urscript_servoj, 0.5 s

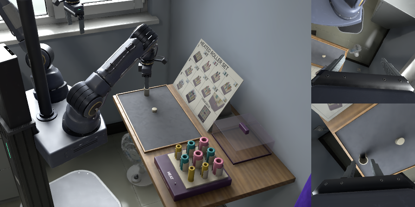R joints -12 62 17 78 -41 57 -89, 523 4 79, -1 0 -100, -67 -75 0, 45. L joints -32 -15 -15 111 -23 90 19, 282 258 370, 0 0 -100, 0 100 0, 110. Torso joints 531. Base. Camera -458 -1268 1161, 51 62 -60, 78 -62 2
servoj([-0.2172, 1.0836, 0.2944, 1.3579, -0.7118, 0.9996, -1.5559]) # right
rq_move(151) # right
servoj([-0.5662, -0.2662, -0.2688, 1.9339, -0.4036, 1.5773, 0.3306]) # left
rq_move(0) # left
set_torso([0.531])
set_base([0.000, 0.000, 0.0000])

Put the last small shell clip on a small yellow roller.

servoj([-0.2100, 1.1186, 0.2778, 1.3647, -0.7292, 0.9540, -1.5427]) # right
servoj([-0.5661, -0.2650, -0.2696, 1.9332, -0.4033, 1.5770, 0.3298]) # left
set_base([0.000, 0.000, 0.0004])
